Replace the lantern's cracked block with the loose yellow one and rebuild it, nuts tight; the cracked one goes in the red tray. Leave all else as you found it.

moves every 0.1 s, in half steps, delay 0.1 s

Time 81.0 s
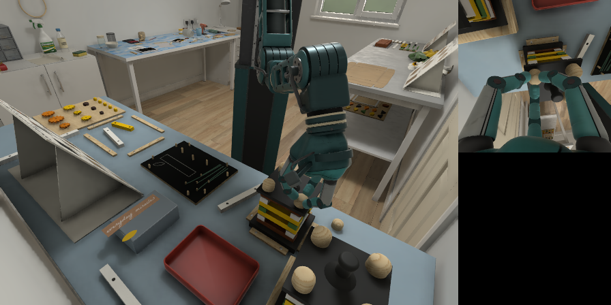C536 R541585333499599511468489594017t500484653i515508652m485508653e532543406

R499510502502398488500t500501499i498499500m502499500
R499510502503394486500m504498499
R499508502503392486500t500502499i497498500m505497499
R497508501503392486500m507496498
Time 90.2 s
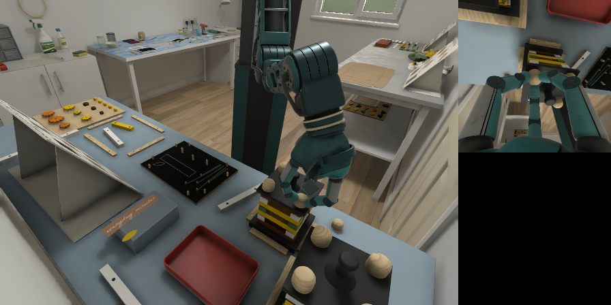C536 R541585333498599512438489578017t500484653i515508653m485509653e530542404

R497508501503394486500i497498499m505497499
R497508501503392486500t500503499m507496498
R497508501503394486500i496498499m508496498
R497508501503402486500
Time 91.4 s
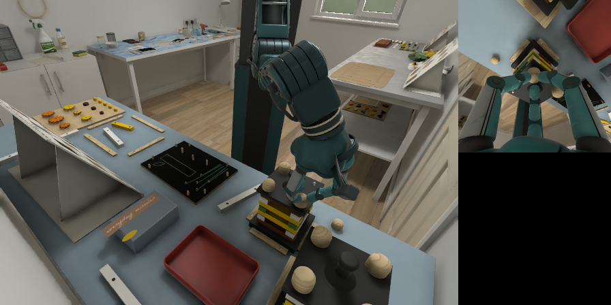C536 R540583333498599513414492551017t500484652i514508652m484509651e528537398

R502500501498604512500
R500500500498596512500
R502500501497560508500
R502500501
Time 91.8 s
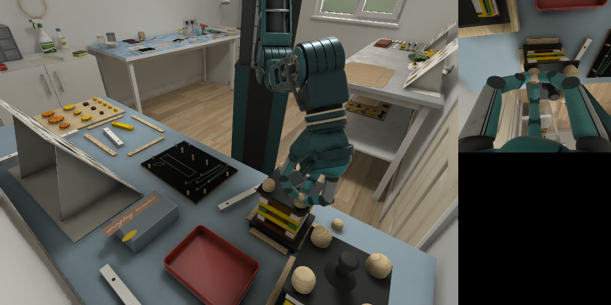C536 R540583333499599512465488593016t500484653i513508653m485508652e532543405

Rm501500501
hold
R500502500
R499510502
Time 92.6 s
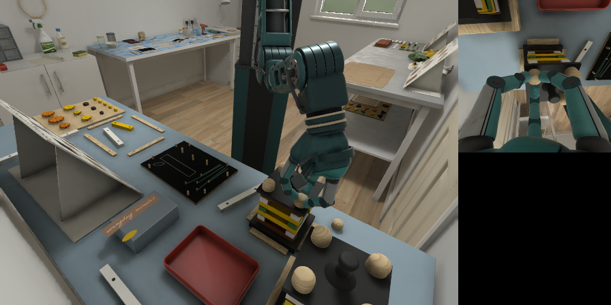C536 R541585333498599512454489588017t500483653i514508653m485509653e532543406

R497510501503394486500t500503499i499500499m503498498
R499508502503394486500t500504499m505497498
R499508502503396486500t500505499i498499499m506496497
R497508501503394486500t500505499m507496498
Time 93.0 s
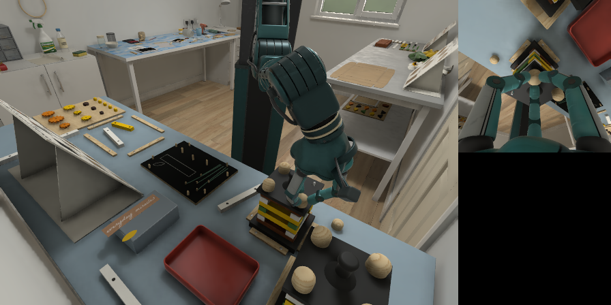C536 R541585333498599511408494539018t500483653i515508652m485509652e528538398

R497506501504402489500
R498496499503438492500
R499490497503484497500t500501499i499499501m501499500
R499490497501538504500i498499501m501499499
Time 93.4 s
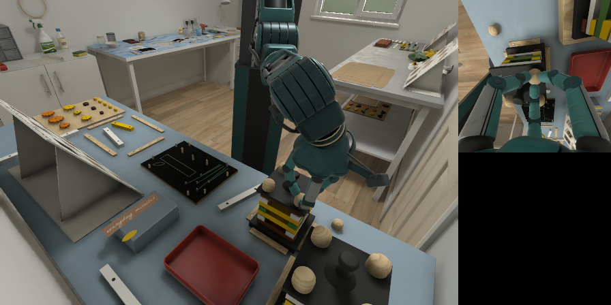C536 R541584333498599512403501475015t500484653i514508652m486508653e527527388

R498494499498582510500t500500498
R499500504498600512500t500499500m499500500
R501500503498604512500i500500499
R502500501498604512500
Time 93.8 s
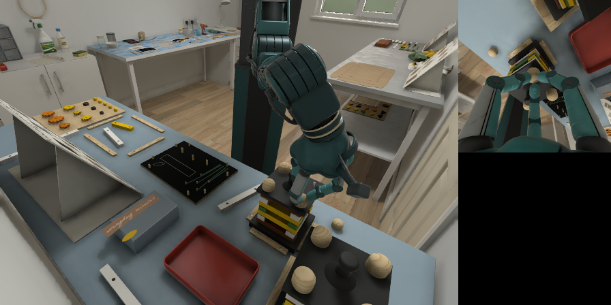C536 R540583333498599512406494534014t500484652i513507653m487508652e527535395

R502500501498602512500
R502500501500602513500
R502502501498596512500
R502510501497560508500
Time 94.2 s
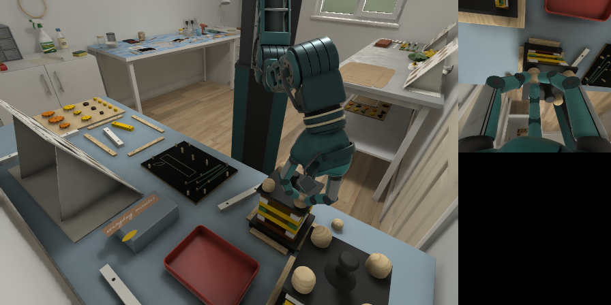C536 R540583333499599513449488585015t500484652i513508652m487508652e530542404

R501518503499514502500
R499514502501460496500i501500501
R499510502503418491500
R499510502504398489500t500501501
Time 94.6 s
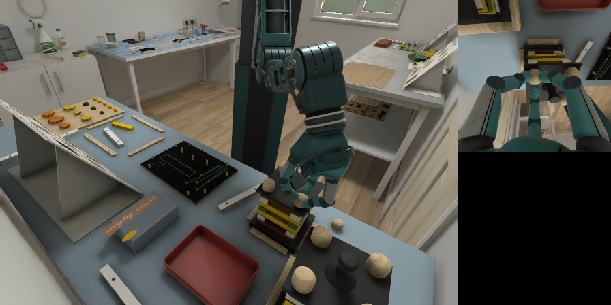C536 R541585333498599512454489588017t500483652i514508652m485509653e531543406

R497510501503394486500t500502501m503498500
R497508501503394486500i498499500m504497499
R497508503503394486500t500503499i497498500m506496498
R497510503503394486500i496498499m508495497
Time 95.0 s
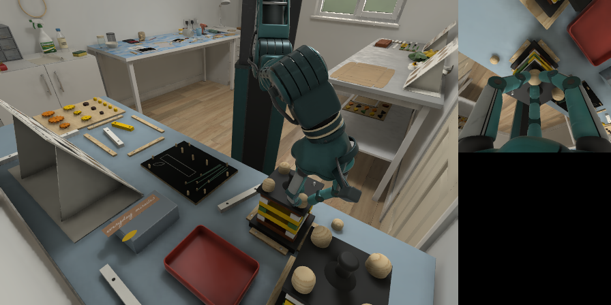C536 R541585333497599512405494531018t500483654i515509653m484509654e528537398

R497508501503400486500
R498498499503436491500t500502498i499499499m503498499
R498490499503482497500t500503496i499499498m503498497
R500490500501538503500t500505496m504498497
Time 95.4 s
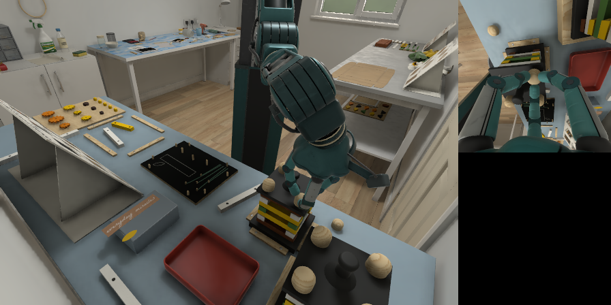C536 R540584333498599512403501475017t500483653i514508653m486508653e527527388

R500494500499582508500t500505497i500500499m503498497
R501498503498600512500t500500501i501501501m499500500
R501500503498602512500t500498502m498501501
R501500503498602512500m497501502
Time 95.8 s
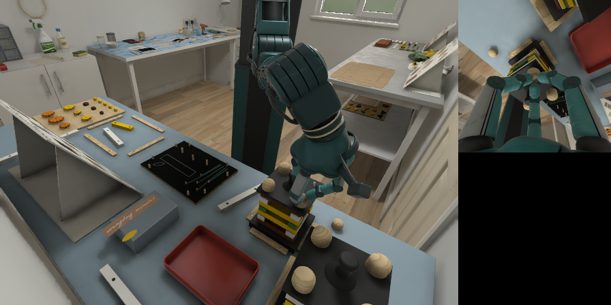C536 R540583333498599512406494534011t500487650i513508652m488507650e527535395

R502500501498604512500t500498502
R502500501498604512500t500499501
R502500501498596512500
R502500501499560508500
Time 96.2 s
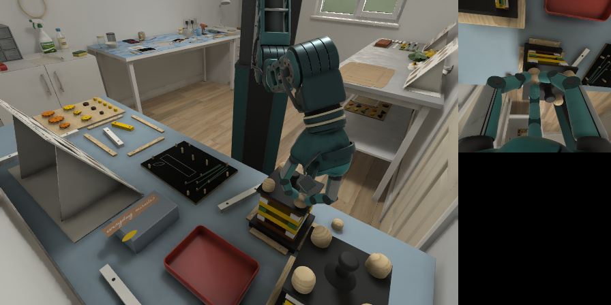C536 R540583333499599512457489590015t500484653i514508652m486508652e530542404

hold
hold
hold
R499510502
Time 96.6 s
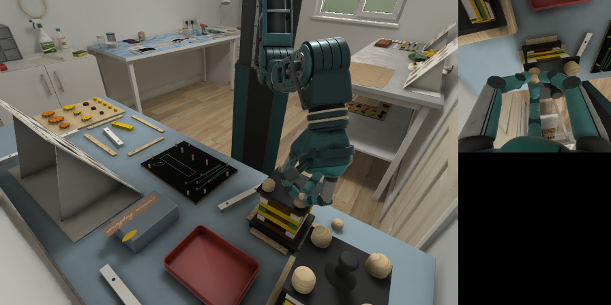C536 R541583333498599512474488596015t500484653i514508652m486508652e532543406

R499518502500492500500
R499516502502456494500
R499510502502418490500
R497508501502400488500i498499500m502499500
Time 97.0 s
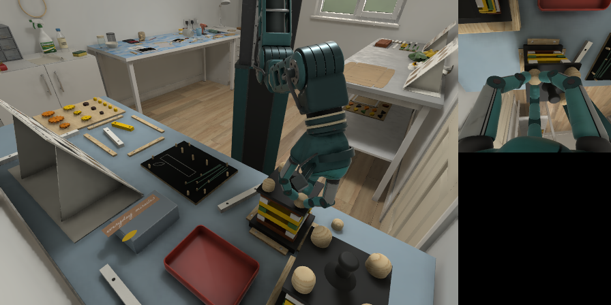C536 R541585333498599512453489588017t500484653i515508653m485509653e532543405

R497508501503396486500m503498500
R497508501503394486500t500502500i497498500m505497500
R499508502503394486500t500503499i496498500m506496499
R499508502503394486500t500504498m508496497
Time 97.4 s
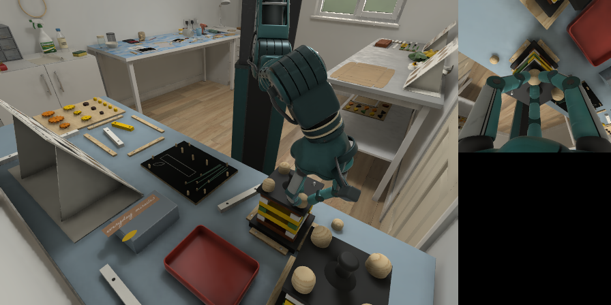C536 R541585333498599511405494530017t500483653i514508653m485509654e528537398

R498508499505402487500
R498500499503438491500t500501499i500500499m501499498
R501490498503484497500t500502500i500500498m502499497
R501492498501538504500t500502500i500500497m502499496
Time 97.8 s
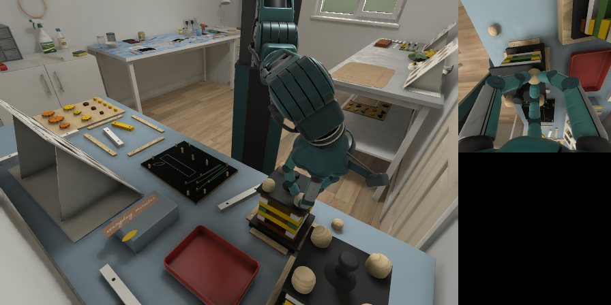C536 R540584333498599512403501475016t500483652i514508653m486508653e527527388

R500494500498580510500m502499496
R499498504498600512500t500499500i500500501m499500500
R499498502498604512500t500499500m498501502
R501500503498604512500m498501503
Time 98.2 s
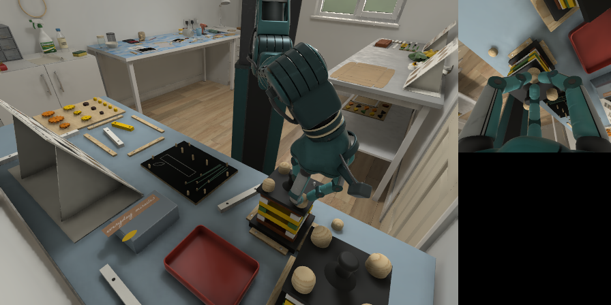C536 R540583333498599512406494533014t500485652i514508652m487507650e527535395

R502502501498604512500
R502502501500604513500
R502502501498596512500
R502510501497560508500
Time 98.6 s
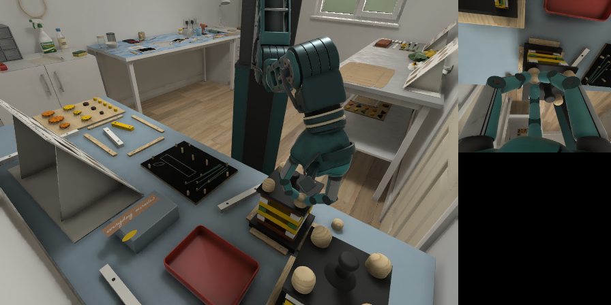C536 R540583333499599513457488590015t500484652i514508652m486508652e530542404

R501518503499514502500
R499514502501460496500
R499510504503416491500m501499500
R499510502504398489500m502499500
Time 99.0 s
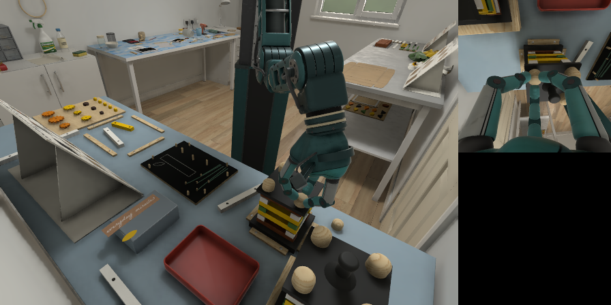C536 R541585333498599511454489588017t500484652i514508653m485509653e532543406

R499510502503394486500i499499500m504498500
R499508502503394486500m506497499
R497508501503392486500t500501500i498499499m507496498
R497510501503392486500t500502500i497498499m508495497
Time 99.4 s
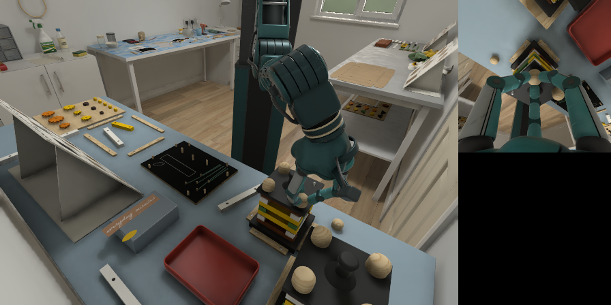C536 R541585333497599511405494531017t500483653i514508653m485509654e528537398

R497508501503402486500
R500498500503436491500t500502499i500500501m502499498
R500490500504482495500t500504498
R501490498501538503500t500505497m502499497
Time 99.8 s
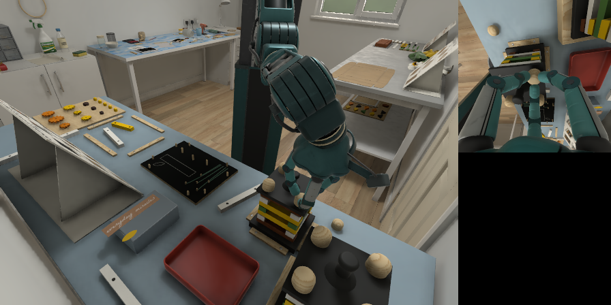C536 R541584333498599511403500476017t500482653i514508652m486508653e527527388

R498494499498582510500t500505497m502499497
R501498504498598512500t500500501m499500500
R501498503498602512500t500498502m499501502
R502500501498604512500t500497502
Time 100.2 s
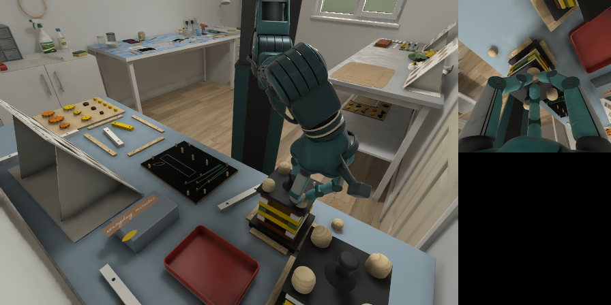C536 R540583333498599512403495524012t500487651i514508653m488507650e527535395

R502502501498604512500i500500499
R502502501498602512500t500499500
R502500501498596512500
R502500501499560508500
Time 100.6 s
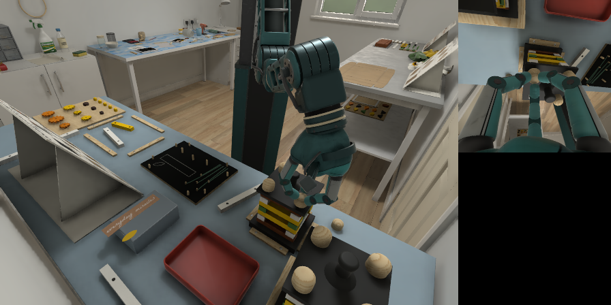C536 R540583333499599512457488589015t500485653i514508652m486508653e530542404

hold
hold
R500500500500500500500
hold
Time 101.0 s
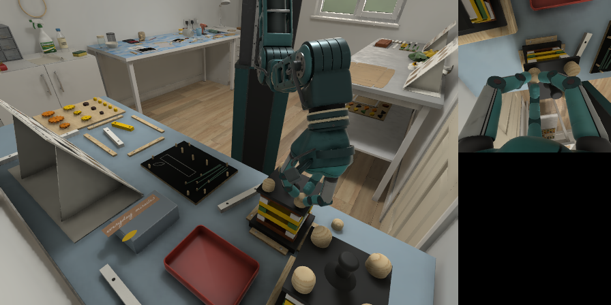C536 R541583333498599512474488596015t500484652i514508652m486508653e532543406

hold
R499510502
R499518502501492498500
R499514502502458494500
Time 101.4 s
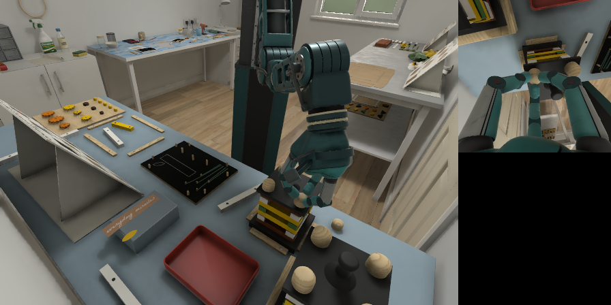C536 R541584333499599512473488596015t500484652i514508652m486508653e532543406

R497510501502420490500i499500501
R497510501502402488500
R497510501502398488500i498499501m502499499
R497508501502396488500i497498500m504498498
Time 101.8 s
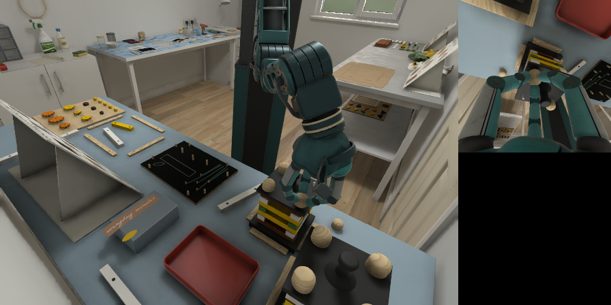C536 R541585333498599512425491565018t500483653i515509653m485509653e529541403

R499508502503396486500t500502499i496498499m506497497
R499508502505398487500t500503499i495497498m507496497
R499506502505404487500
R500498500503438491500
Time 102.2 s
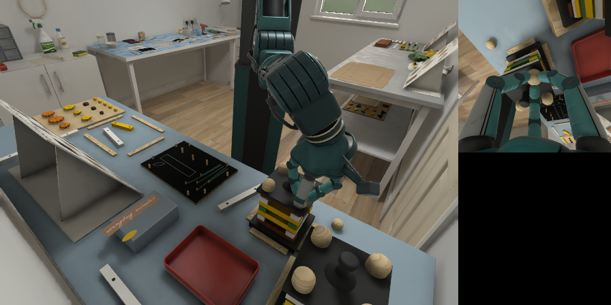C536 R541585333498599511400498496017t500483653i514508653m485509653e527532393

R500490500501484496500t500502499i500500499m501499500
R500490500501538504500t500503499m501499500
R500496500500580511500i501501499
R499498502498598512500t500500501
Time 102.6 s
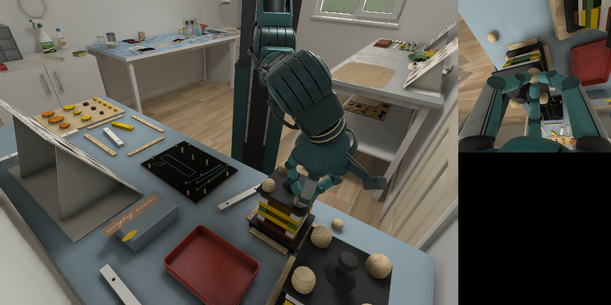C536 R540583333498599512400498499014t500485652i513508652m487508652e527530390

R501498503498600512500i500500501
R502500501498600512500t500499500i500500501m499500500
R500502500498602512500t500499500
R500502500498602512500
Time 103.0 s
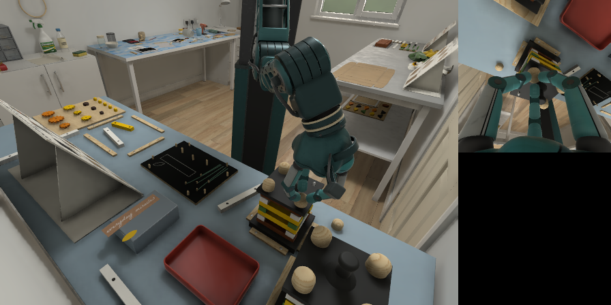C536 R540583333498599512427490568015t500485653i514508653m487508652e528539400

R502502501498594512500
R502508501499558508500
R501518503499514502500
R499514502501460496500
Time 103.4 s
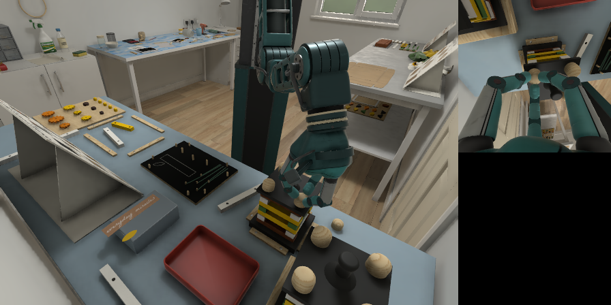C536 R541584333499599512473488596015t500484653i514508653m486508652e532543406

R499510504503418491500
R499510502502400488500i499499499m503499499
R499510502503398486500t500502499m504498499
R499508502503396486500i498499499m506497499
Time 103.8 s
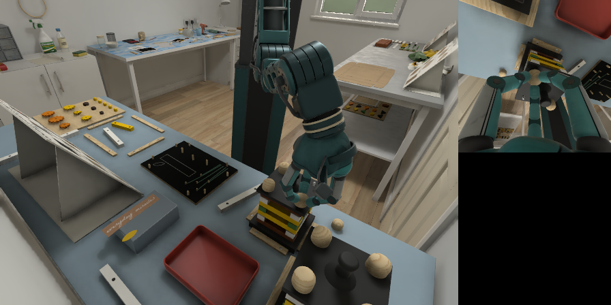C536 R541585333498599512425491565018t500483653i514508653m484509653e529541403

R497508501503396486500t500503498m507496498
R497508501503396486500t500504498i497498499m509495497
R498506499503402486500
R500498500503438491500
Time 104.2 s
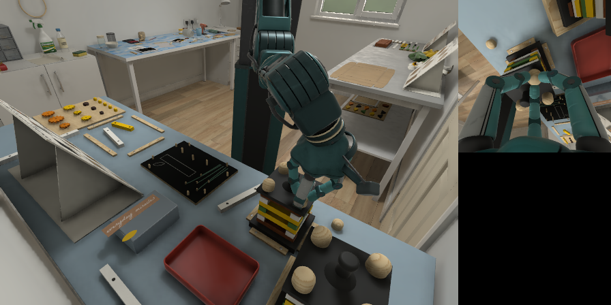C536 R541585333498599511400498496017t500483652i514508652m485508653e527532393

R501490498501484496500
R501490498501536503500
R500494500499578508500t500499502i501500501m497502500
R502498501498598512500t500498502m493504500
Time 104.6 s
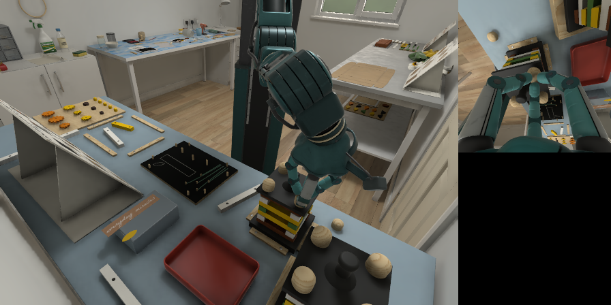C536 R540583333498599513400498499009t500486651i512507651m490506652e527529390

R502500501498600512500t500498501i502501501m490506501
R502500501498600512500m497502501
R500500500498602512500m501499501
R502500501498602512500m504498500
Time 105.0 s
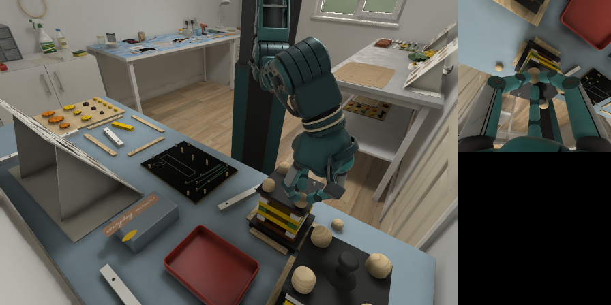C536 R540583333498599513427490568018t500484652i514508653m482510653e528539400

R502500501498594512500
R502500501497558508500
hold
hold
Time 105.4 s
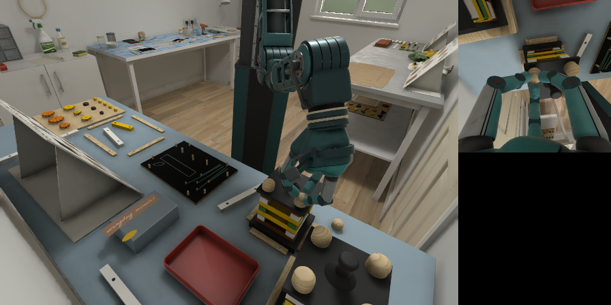C536 R541583333499599512474488596016t500484652i514508653m486508653e532543406

hold
R499506504488500498500t500494500i505503500m496502500
R499512508475500497500t500490500i509505500m492505500
R498518510482500498500
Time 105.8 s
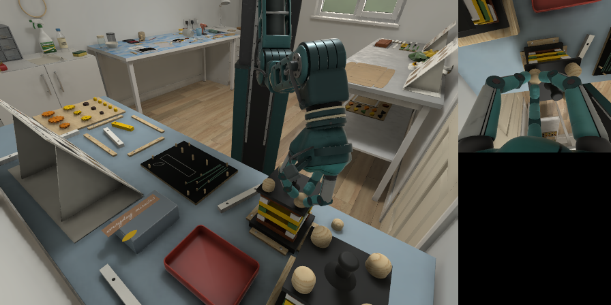C536 R540584333499600506474494596020t500481652i516509653m484509653e532544408

R501520504
R500516500t500498500
hold
hold
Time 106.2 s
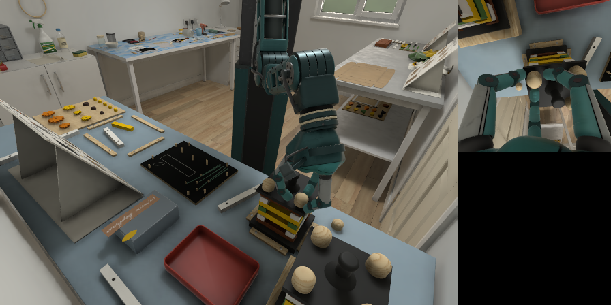C536 R540587334500600500474500596035t500474652i522513653m478513653e532548414

hold
hold
hold
Rt500506500i495497500m505497500
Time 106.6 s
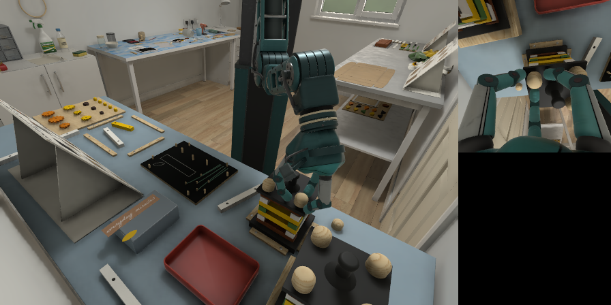C536 R540587334500600500474500596035t500474652i523513653m478513653e532548414

Rt500510500
Rt500505500m505497500
Rt500505500i495497500m505497500
Rt500502499i498499499m503498499
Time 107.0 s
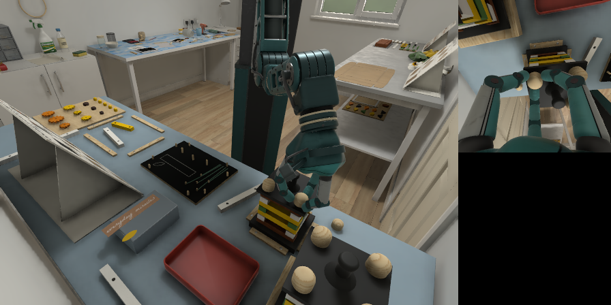C536 R540587333500600500474500596025t500480653i518511653m482511653e532548414

Rt500506497i493496496m507496496
Rt500510496i489494494m511493494
Rt500511495i488493494m512493493
R500498500500494500500
